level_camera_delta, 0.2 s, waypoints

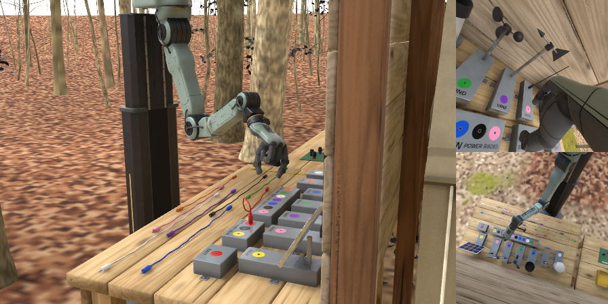R 130 436 1575, -15 96 -22, 69 -6 -73, 43, tips 18 13 145, 20 99 146, 8 52 89, -14 48 80. Base. Camera 625, 0 23 97, 100 2 0

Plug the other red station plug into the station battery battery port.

R506484591534474480501t500499500i500500500m500501501r500500501 B500500500
